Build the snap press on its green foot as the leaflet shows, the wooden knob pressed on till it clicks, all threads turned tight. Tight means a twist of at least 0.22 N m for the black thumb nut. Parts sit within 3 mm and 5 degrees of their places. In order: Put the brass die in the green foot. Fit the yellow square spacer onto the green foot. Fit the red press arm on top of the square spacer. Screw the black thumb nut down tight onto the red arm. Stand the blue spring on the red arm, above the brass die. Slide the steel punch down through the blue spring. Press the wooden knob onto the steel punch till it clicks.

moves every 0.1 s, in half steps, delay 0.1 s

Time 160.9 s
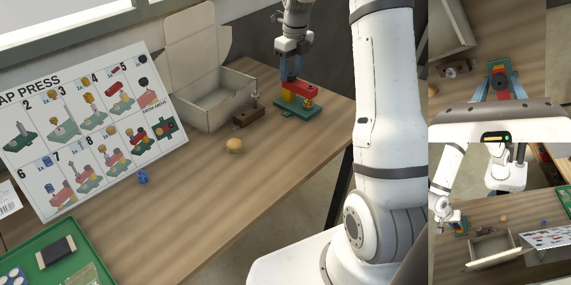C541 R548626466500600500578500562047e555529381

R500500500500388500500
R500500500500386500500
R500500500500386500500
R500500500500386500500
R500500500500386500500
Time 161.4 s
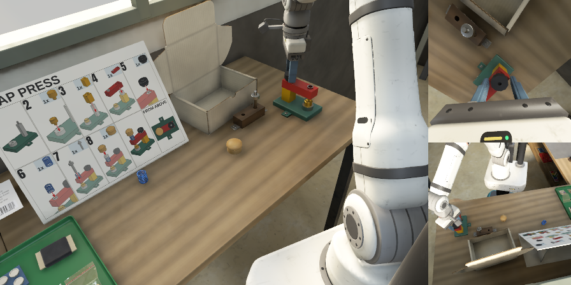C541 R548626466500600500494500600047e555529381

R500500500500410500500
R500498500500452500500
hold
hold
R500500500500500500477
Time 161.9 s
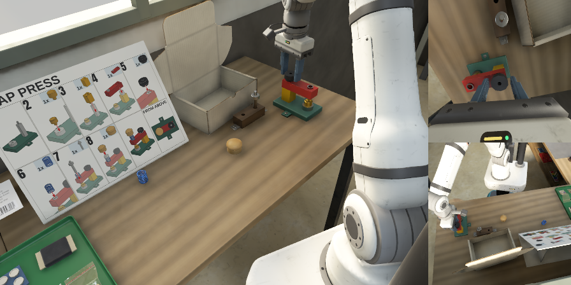C541 R548625466500600500446500584047e555529381

hold
hold
hold
hold
hold
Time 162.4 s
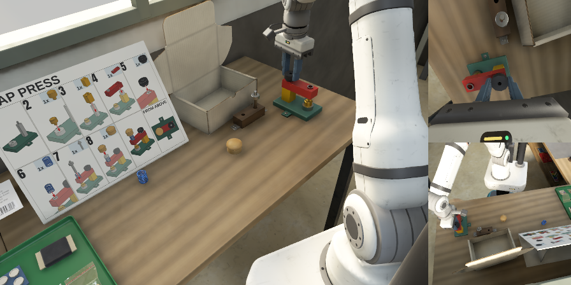C541 R548626466500600500446500584034e555529381

R500500500500520500500
R500500500500554500500
R500500500500564500500
R500500500500542500500
hold
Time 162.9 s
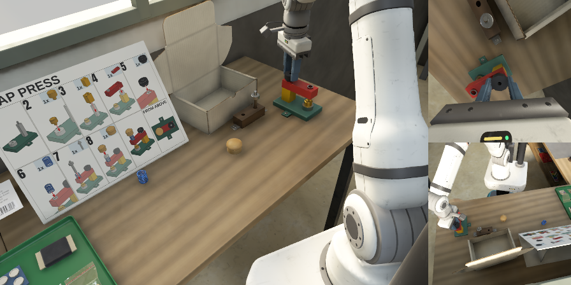C541 R548626466500600500471500596034e555529381

hold
R498500499500504500510
R498500499500500500515
hold
hold
hold
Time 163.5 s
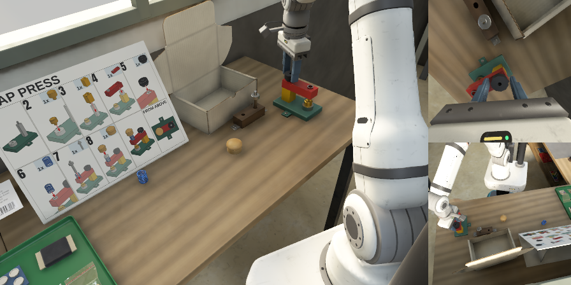C541 R548626466500600500472500596049e555529381

hold
hold
R500488500
R499476497500500500494
R488470490499502502500
R471472479501504503500
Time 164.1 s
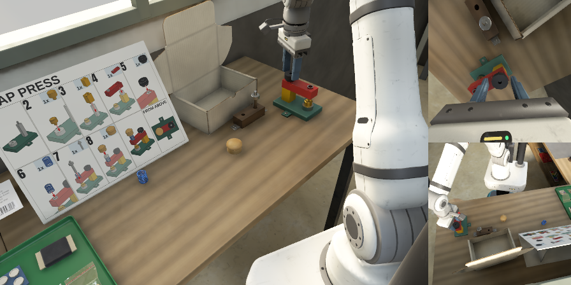C541 R547622466500600499472500596049e555528380

R445478460501508506500
R427484444500510507500
R412490434499512509500
R407496431500514512500
R405500430500516512500
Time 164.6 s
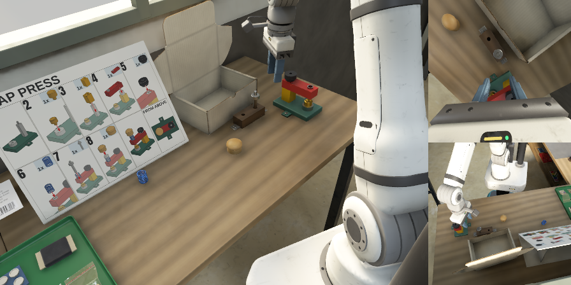C541 R531619454495600500480499598043e552523371

R406502428500516512500
R404506431500516512500
R404506431500516512500
R405506430499516513500
R405508430500516514500
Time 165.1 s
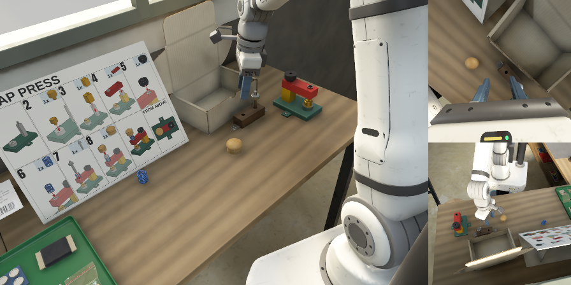C541 R507620437485599502494497600043e547519360

R405510430500518514500
R405512430501518513500
R405512433500518512500
R405514433499516513500
R405516433499516513500
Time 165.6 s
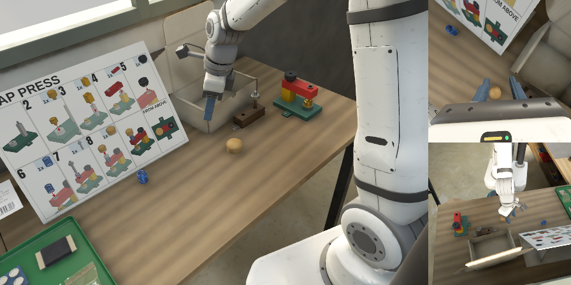C541 R483623419476597505510497599043e543516351

R405518433501516513500
R405520433501516513500
R408524432500516512500
R410528433500514512500
R411530436500512512500
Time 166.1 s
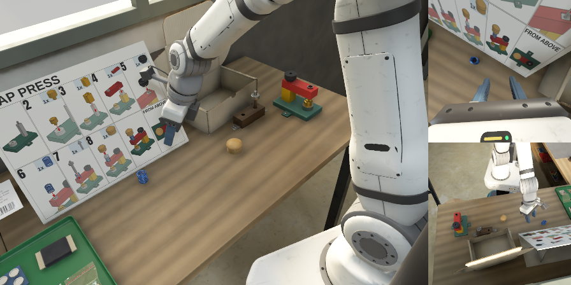C541 R457629400466594510525498597043e534517346

R420532444501512510500
R431532451499510509500
R452524464498506506500
R471516479500504504500
R487506491
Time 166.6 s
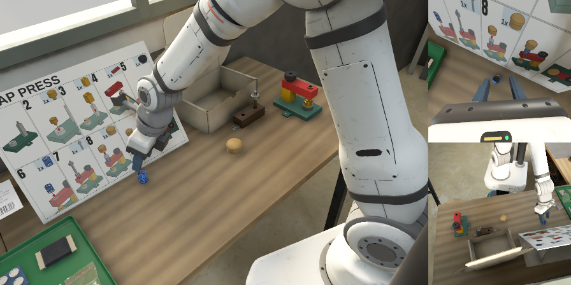C541 R443635390462592513532500595043e526520346

hold
hold
hold
R499508497
R498520496
R498536496
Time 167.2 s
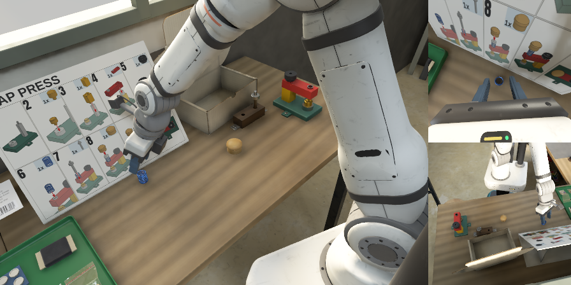C541 R442637389461591513532500595043e523521346

R497546498
R498544499
R500530500
R500514500
hold
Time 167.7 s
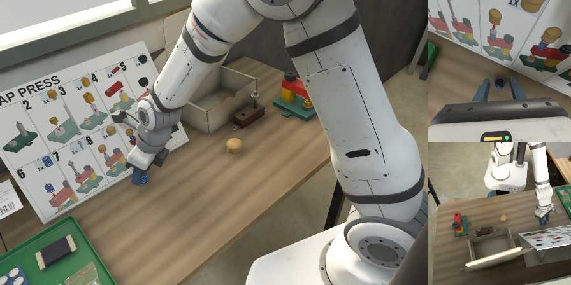C541 R441646388461591513532500595043e518523349

R500500500
R500498500500500500469
hold
hold
hold
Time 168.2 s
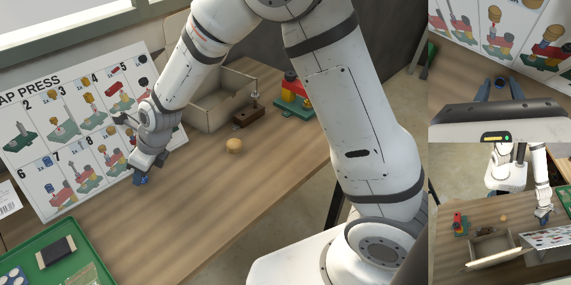C541 R441646388461591513532500595031e518523349

hold
hold
hold
hold
R500488500
R503476502500502500500
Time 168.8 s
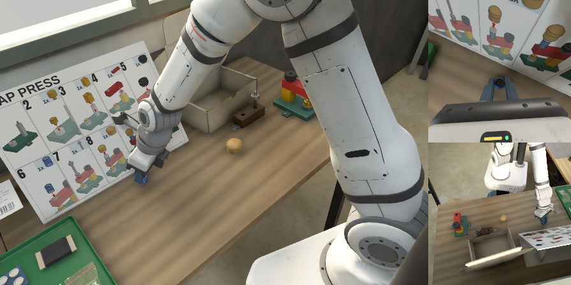C541 R441646388461591513532500595023e518523349

R520456510500506500500
R539444520500510500500
R566442535500514500500
R585450545500518500500
R597460552500520500500
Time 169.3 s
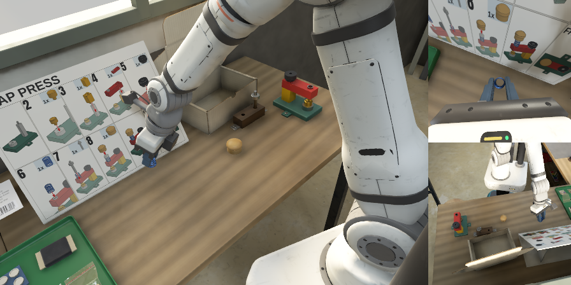C541 R453633395462591517541501591023e532517344

R599466556501520498500
R601472557501522498500
R604476557499522497500
R604478557500522500500
R604480557500524500500
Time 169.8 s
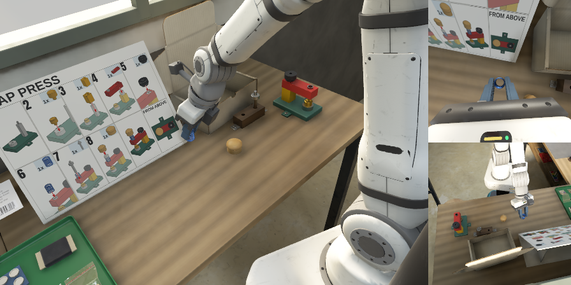C541 R475626407465591522555501583023e543514341

R605484558501524498500
R605486558499524497500
R605488558501524498500
R605488558501526498500
R607488559501524498500
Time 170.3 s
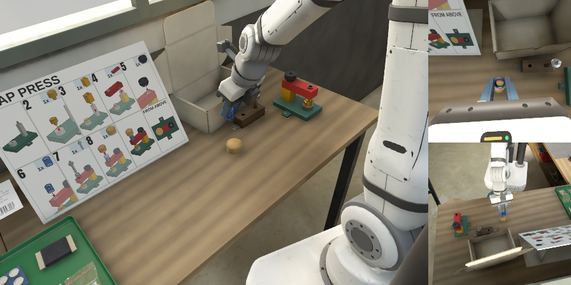C541 R501622421470591529571501570023e552512338

R606488561500524500500
R606490561500524500500
R607492559501524498500
R605494558499522497500
R605494558501522498500
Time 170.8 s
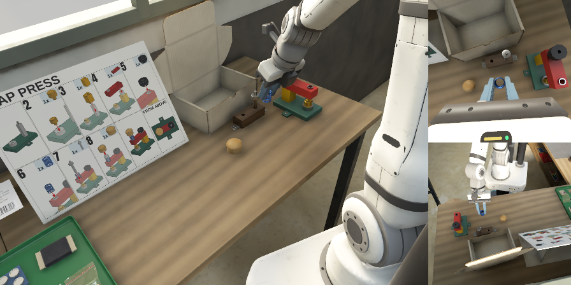C541 R530619437478591535585501553023e557513341

R607496559501522498500
R605494558501520498500
R595496551498516499500
R581498544500514500500
R558500532500510500500
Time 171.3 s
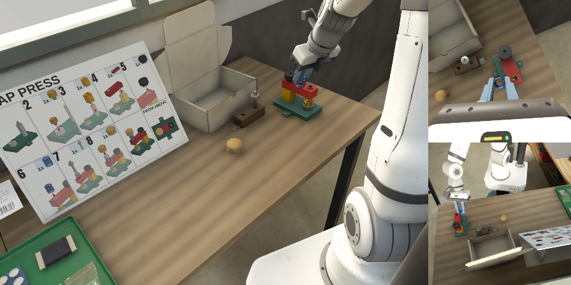C541 R555618450483591537592501539023e561514350

R538500522501506498500
R518500509
R506500502
hold
hold
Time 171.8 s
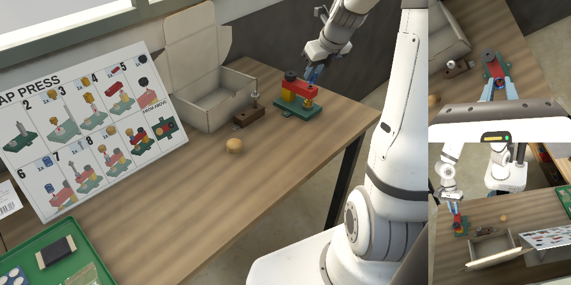C541 R560618453485591538593500537023e562515352

R499508502
R502516501
R502524501
R502526501
R500522500
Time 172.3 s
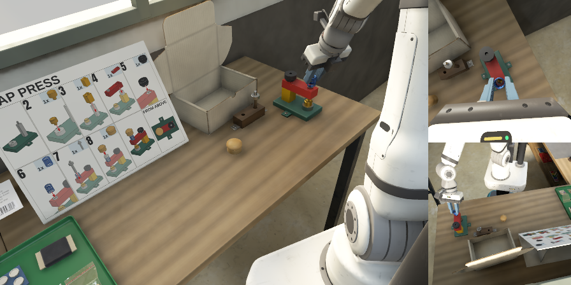C541 R560622453485591538593500537023e563516354

R500520500
hold
R500522500
hold
hold
R500510500
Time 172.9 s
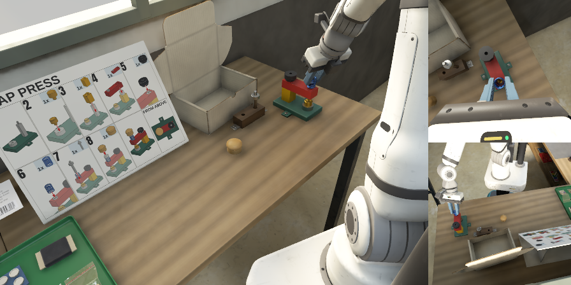C541 R560622453484590540593500537023e563516354

R500500500
R500490500
R500480500
R500482500
hold
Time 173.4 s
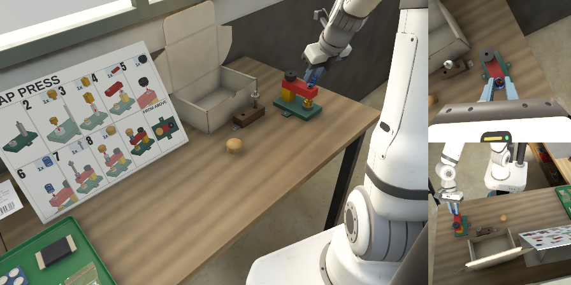C541 R560620453485591538593500537023e563516353

R500500500
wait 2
R499508502
R498518503
R498524503
R499522502
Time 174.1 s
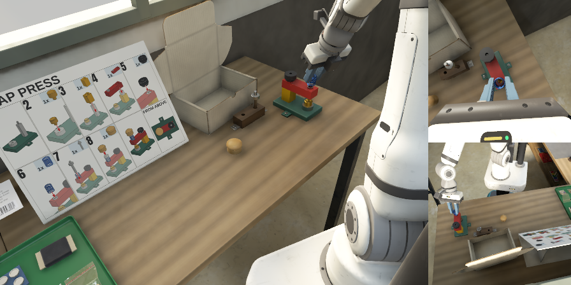C541 R560622454485591538593500537023e563516355

R500512500
hold
hold
R501502498499502502510
R501500498499502502514
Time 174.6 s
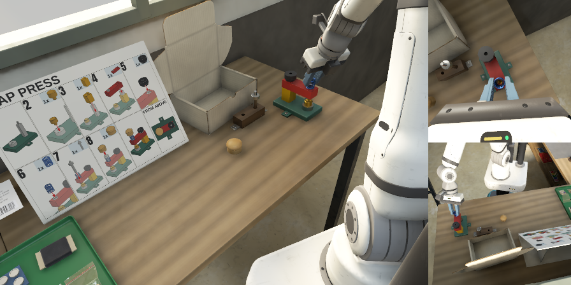C541 R560624454485591538593500536024e563516355

R500498500500500500500
hold
R500498500
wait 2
R500490500
R500480500500500500507
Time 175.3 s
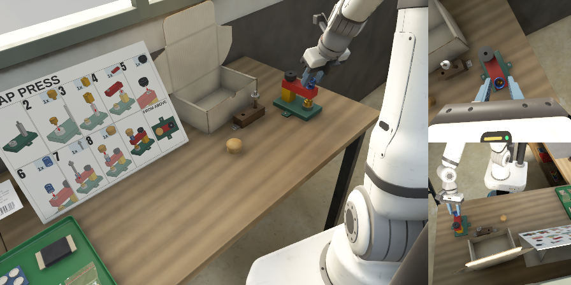C541 R560623454485591538593500536037e563516355

R496466500
R486462500
R460468500500498500500
R433482500500494500500
R412496501500492500500
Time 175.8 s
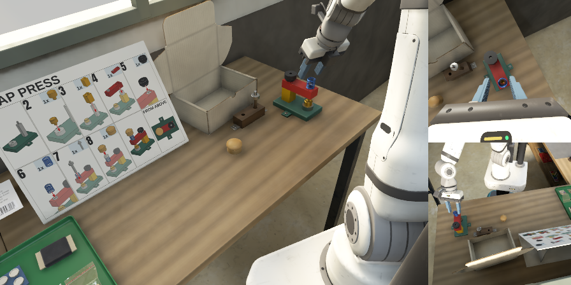C541 R557616454485591538593500537044e561515351

R399506502500492500500
R393512500500492500500
R393516500500492500500
R407518500500492500500
R423520501
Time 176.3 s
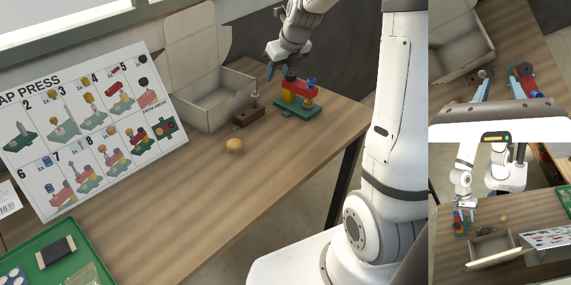C541 R529618454483591537590500543044e554516354

R447516502499496502500
R467510500
R486504500
R496500500502500501500
hold
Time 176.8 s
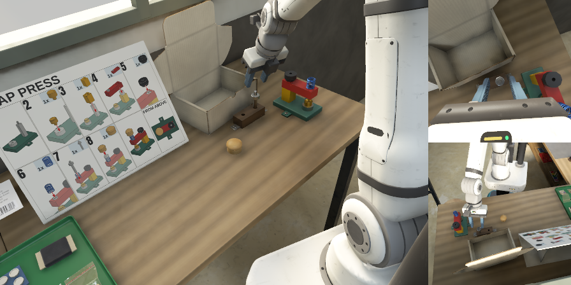C541 R519621454481591536589500546044e551517357

R501500498
hold
hold
hold
R500508500
R500522500
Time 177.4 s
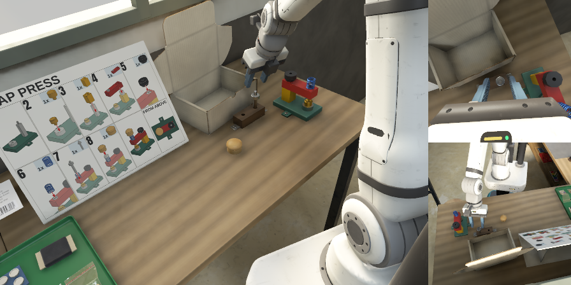C541 R519621454481591537589500546044e551517357

R500540500
R500552500
R501548498
R501534498
R501516498
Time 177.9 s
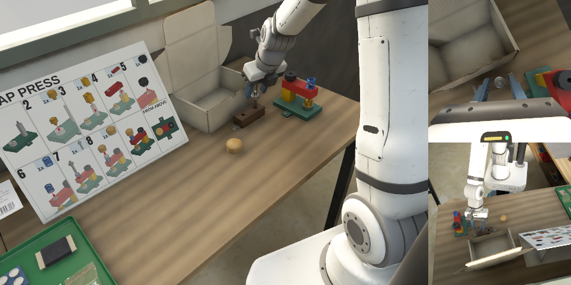C541 R519632454481591537589500546044e550519362

hold
hold
R500498500500500500470
hold
hold
R500500500
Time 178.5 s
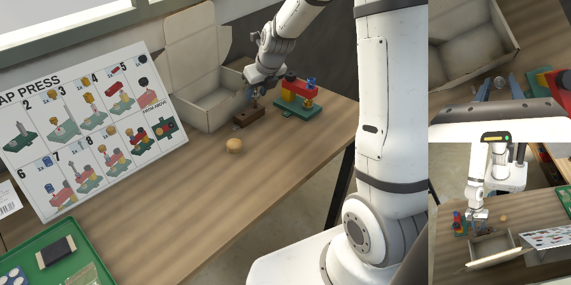C541 R519632454481591537589500546030e550519363

hold
hold
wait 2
R500488500
R500474500
R502450501
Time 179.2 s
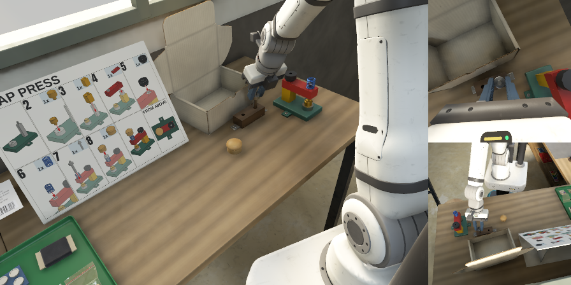C541 R519632454481591537589500546024e550519363

R507432500
R527416498
R552410497
R578416500
R595432499
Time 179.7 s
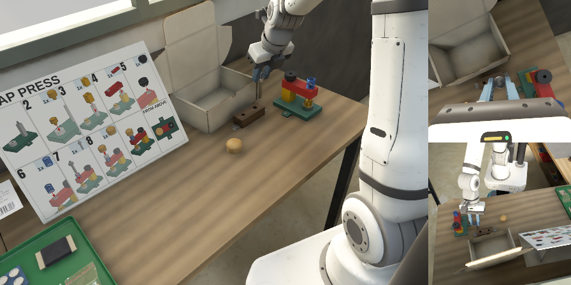C541 R524615454481591537589500546024e554515353

R605448498500498500500
R608458498
R604470497
R591480499
R567488500
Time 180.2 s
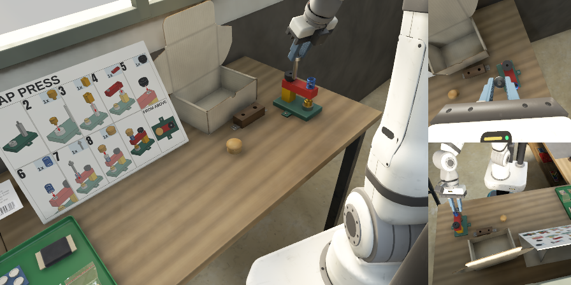C541 R552602453480591536588501547024e561513345

R542494501
R519498500
hold
hold
hold
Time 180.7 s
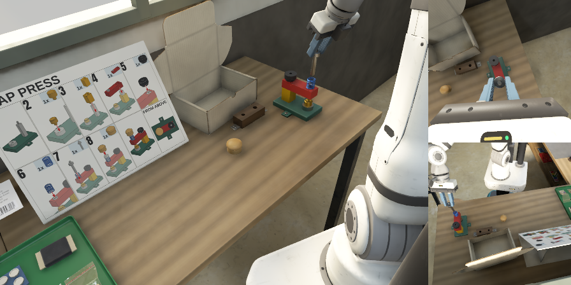C541 R560601453480591536589500547024e562513345

R501512498
R501524498
R503540499
R502546501
R501546498
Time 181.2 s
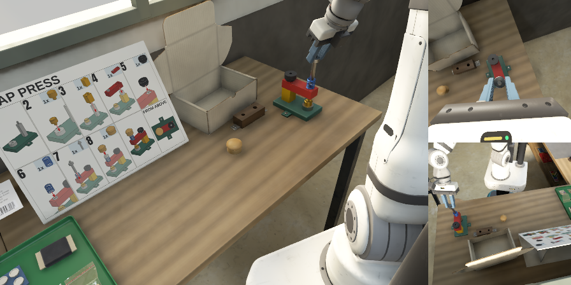C541 R560606453480591537589500546024e563514347

R500538500
R499538497
R500546500
R500540500
R501526498
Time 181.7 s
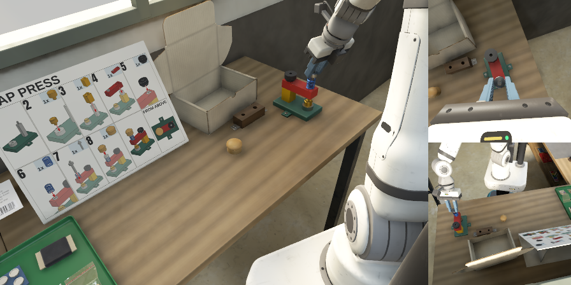C541 R560617453480591537589501546024e563515352

R501512498
hold
hold
R501504498498500499510
R501500498498500499514
hold
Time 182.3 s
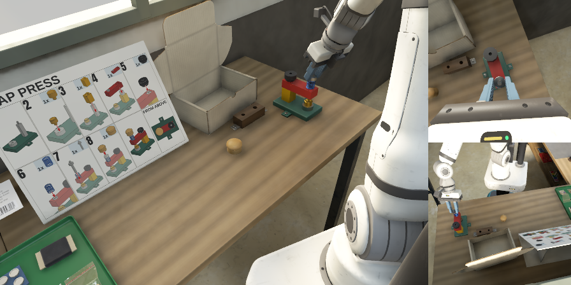C541 R560619453480591537588500547024e563515353

hold
R500498500
hold
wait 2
R500490500
R500478500500500500525
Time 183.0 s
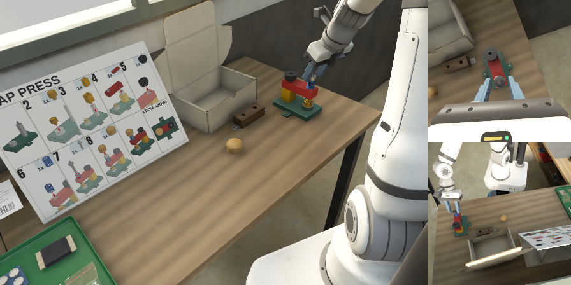C541 R560619453481591537589500547038e563515353

R498464499
R492458495500498500500
R470466481500492500500
R446482466498486499500
R424498452498480499500
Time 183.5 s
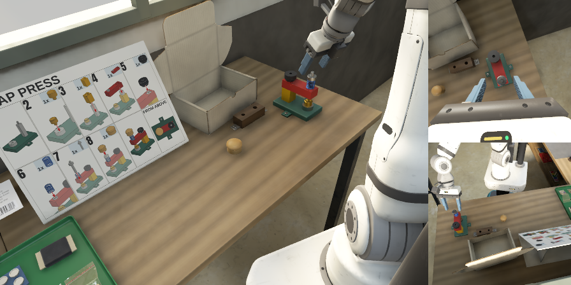C541 R558611452480591536588500548063e562514348

R411510443498476499500
R407518438500474500500
R407524438500472500500
R408530439498472499500
R408534439497472501500
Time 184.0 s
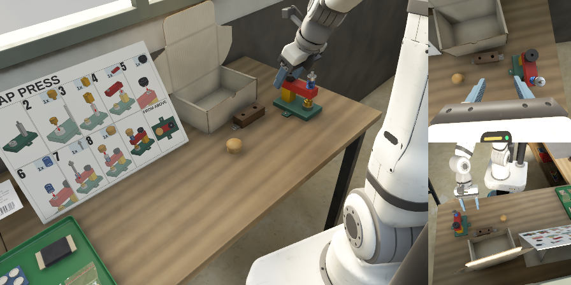C541 R534614436474592530574499567063e558512339

R410538440497472501500
R413542442500472500500
R414550445500472500500
R420554447498474499500
R432554454497478501500
